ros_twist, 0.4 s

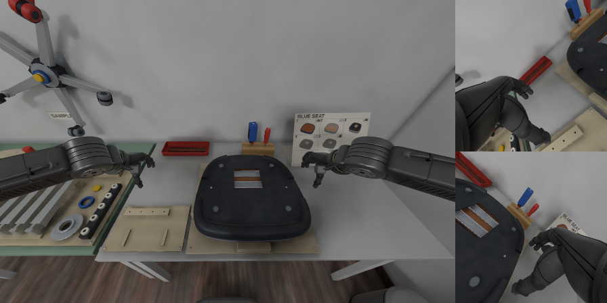R 458 -274 1049, 1 1 -100, 100 1 1, 70, tips 13 -2 104, 20 81 106, 5 81 105, -8 33 55, -18 33 50. L 459 271 1050, 1 -1 -100, -100 2 -1, 70, tips 12 2 104, 20 -81 105, 5 -80 105, -9 -34 56, -18 -32 50. Base. Head 0 42. Camera 135 0 1443, 74 0 -67, 0 -100 0

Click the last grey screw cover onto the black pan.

right_twist: {linear: {x: -0.004, y: -0.001, z: 0.001}, angular: {x: 0.00, y: 0.00, z: 0.00}}
right_gripper: {position: 0.070}
right_thumb: {thumb_x: 0.000, thumb_y: 0.000, thumb_z: 0.000}
right_index: {index_x: 0.000, index_y: 0.000, index_z: 0.000}
right_middle: {middle_x: 0.000, middle_y: 0.000, middle_z: 0.000}
right_ring: {ring_x: 0.000, ring_y: 0.000, ring_z: 0.000}
right_little: {little_x: 0.000, little_y: 0.000, little_z: 0.000}
left_twist: {linear: {x: -0.002, y: 0.005, z: 0.000}, angular: {x: 0.00, y: 0.00, z: 0.00}}
left_gripper: {position: 0.070}
left_thumb: {thumb_x: 0.000, thumb_y: 0.000, thumb_z: 0.000}
left_index: {index_x: 0.000, index_y: 0.000, index_z: 0.000}
left_middle: {middle_x: 0.000, middle_y: 0.000, middle_z: 0.000}
left_ring: {ring_x: 0.000, ring_y: 0.000, ring_z: 0.000}
left_little: {little_x: 0.000, little_y: 0.000, little_z: 0.000}
cmd_vel: {linear: {x: 0.000, y: 0.000}, angular: {z: 0.000}}
head: {pan: 0.00, tilt: 0.00}
